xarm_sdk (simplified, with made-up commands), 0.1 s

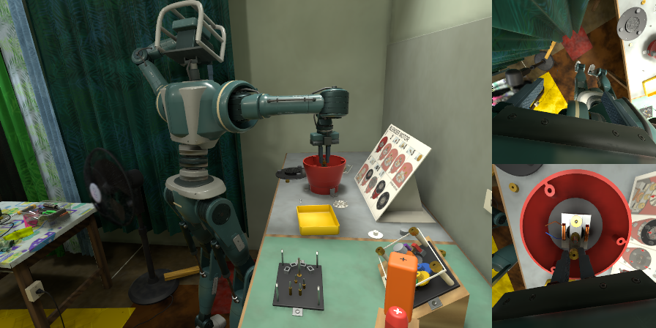R 415 -330 151, -1 1 -100, 78 -63 -1, 17. L 247 252 523, 0 0 -100, 0 -100 0, 110. Base. Camera -626 -987 541, 63 71 -30, 73 -68 -8
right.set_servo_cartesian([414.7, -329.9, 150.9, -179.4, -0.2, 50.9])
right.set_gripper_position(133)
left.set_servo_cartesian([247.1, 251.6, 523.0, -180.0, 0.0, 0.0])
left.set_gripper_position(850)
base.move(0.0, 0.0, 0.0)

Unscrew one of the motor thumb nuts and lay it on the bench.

right.set_servo_cartesian([403.9, -343.9, 167.8, -179.4, -0.1, 49.4])
right.set_gripper_position(98)
left.set_servo_cartesian([246.8, 251.7, 523.0, -180.0, 0.0, 0.0])
